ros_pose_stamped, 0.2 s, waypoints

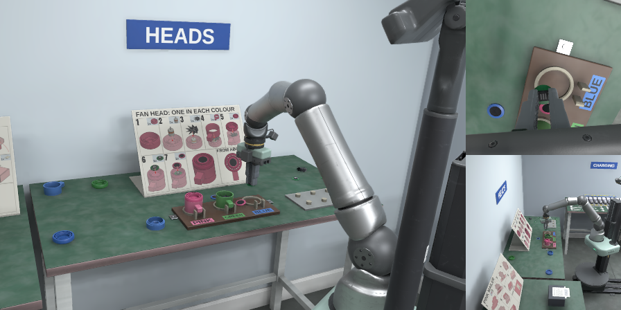R 546 -241 81, 0 0 -100, -99 10 0, 13. Base. Camera -229 933 644, 56 -76 -32, -79 -61 6
pose: {position: {x: 0.5460, y: -0.2408, z: 0.0808}, orientation: {x: 0.669, y: -0.743, z: -0.001, w: 0.002}}
gripper: {position: 0.0128}
base: {forward: 0.0000, left: 0.0000, turn_left: 0.000}

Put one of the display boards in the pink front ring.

pose: {position: {x: 0.5651, y: -0.1918, z: 0.0869}, orientation: {x: 0.638, y: -0.770, z: -0.001, w: 0.000}}
gripper: {position: 0.0088}
base: {forward: -0.0001, left: 0.0001, turn_left: 0.000}
